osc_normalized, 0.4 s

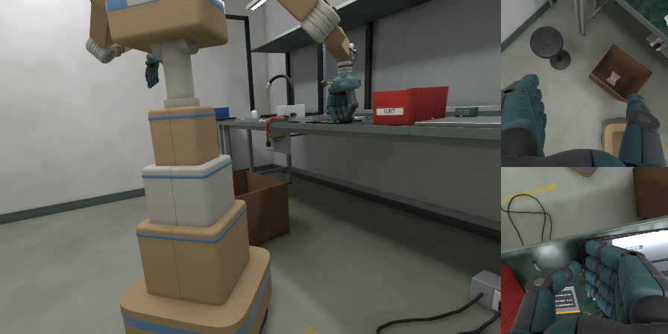R 427 -574 794, -1 -1 -100, 84 54 -2, 6, tips 0 -20 180, 43 13 183, 14 13 183, -14 13 183, -43 13 183. L 607 464 1063, 44 0 -90, -1 -100 0, 156, tips 0 97 180, 43 -93 183, 14 -93 183, -14 -93 183, -43 -93 183. Camera -862 -531 858, 93 31 -22, 30 -95 -7

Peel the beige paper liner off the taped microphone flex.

[-0.015, -0.007, -0.009, 0.002, 0.003, 0.084, 1.00, 0.000, 0.000, 0.000, 0.000, 0.000, 0.000, 0.000, 0.000, 0.000, 0.000, 0.000, 0.000, 0.000, 0.000, 0.000, 0.000, -0.001, 0.000, 0.000, 0.000, 0.000, -1.00, 0.000, 0.000, 0.000, 0.000, 0.000, 0.000, 0.000, 0.000, 0.000, 0.000, 0.000, 0.000, 0.000, 0.000, 0.000]
